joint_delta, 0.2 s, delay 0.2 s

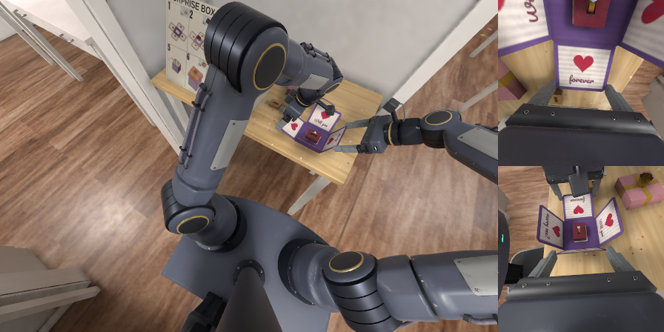R joints 36 33 43 104 4 45 94, 471 -110 75, 10 70 -71, 99 -13 0, 96. L joints -39 47 -21 87 -24 64 118, 497 96 38, 4 33 -94, -99 13 0, 96. Torso joints 401. Base. Camera 28 25 592, 38 18 -91, 42 -91 0

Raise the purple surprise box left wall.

R500502500501500498499494 L443534476470465560541498 B500500500
